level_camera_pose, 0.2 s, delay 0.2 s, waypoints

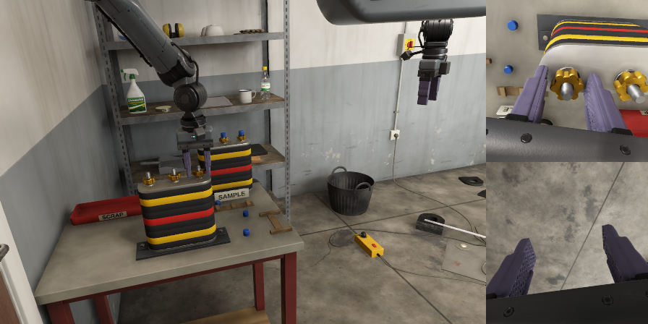R 580 225 1074, 0 100 0, 71 0 71, 76. L -143 351 865, 0 100 0, -99 0 -11, 43. Base. Camera 573, -2 36 93, 100 5 0
R645556518500600500571500571076 L464588466500600500401500489043 B500500500

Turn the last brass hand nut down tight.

L464588466499600500402499481024
